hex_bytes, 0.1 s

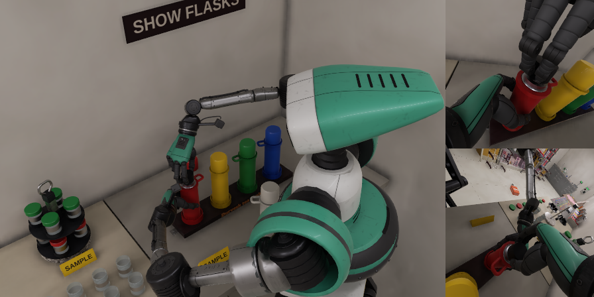R -146 904 1069, 1 100 0, -40 1 -92, 34, tips 15 20 124, 24 69 125, 6 69 125, -10 40 62, -21 39 56. L -147 1011 1070, 65 57 50, 61 0 -79, 52, tips 15 -13 124, 24 -80 126, 6 -81 126, -10 -43 56, -22 -42 51. Base. Camera 1116, -2 60 80, 100 3 0

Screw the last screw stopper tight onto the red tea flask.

7FA800801807801A2FCCE8008197F38007F48008028007F38017FF7ED7F57F37FA8008008008008008009CA800800800800800800800800800800800800800800800800800800
